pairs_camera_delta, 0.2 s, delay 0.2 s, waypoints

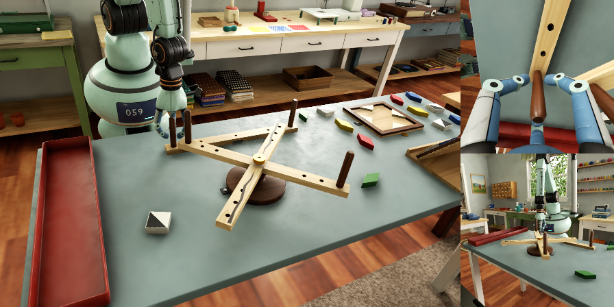R -176 -65 974, -6 82 57, 12 57 -81, 29, tips 0 -23 146, 19 12 146, -20 12 146. Base. Camera 1371, 6 -81 -58

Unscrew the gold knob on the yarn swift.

position x=+1 y=-8 z=-6 grip=+19 thumb thumb_x=+0 thumb_y=-10 thumb_z=+0 index index_x=+10 index_y=+4 index_z=+0 middle middle_x=-8 middle_y=+4 middle_z=+0 | base forward=+0 left=+0 turn_left=+0.0
